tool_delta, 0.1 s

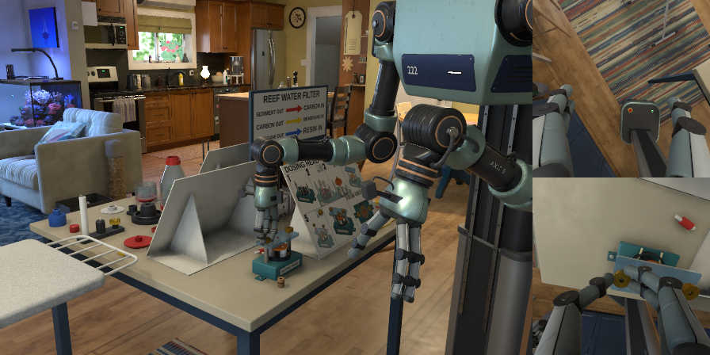R 1 473 1200, -1 100 0, 40 0 92, 15, tips 0 -18 145, 12 12 146, -12 16 146. L 177 324 689, -33 94 -10, -31 0 95, 126, tips 0 75 145, 12 -74 147, -12 -74 147. Base. Camera 1386, 0 25 97, 100 -1 0

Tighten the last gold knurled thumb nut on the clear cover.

R498502499500500500503t500498500i500502500m500501500 L500500500 B500500500
